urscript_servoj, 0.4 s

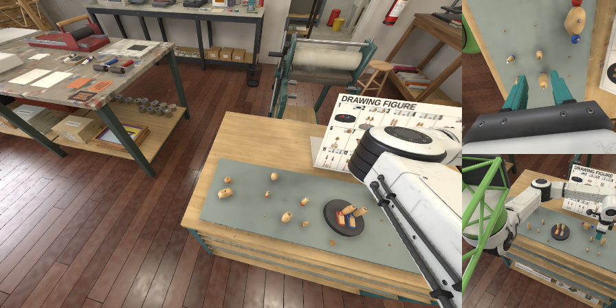R joints 7 73 89 84 -73 -90 11, 641 -409 963, 0 0 -100, 98 -21 0, 44. Torso joints 508. Base. Camera 517 194 1422, 62 -1 -79, -1 -100 0
servoj([0.1245, 1.2784, 1.5536, 1.4725, -1.2807, -1.5629, 0.1912])
rq_move(137)
set_torso([0.508])
set_base([0.000, 0.000, 0.0000])

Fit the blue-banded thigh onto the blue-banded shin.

servoj([0.2349, 1.2625, 1.5426, 1.3448, -1.2580, -1.5245, 0.2228])
set_base([0.000, 0.000, -0.0002])
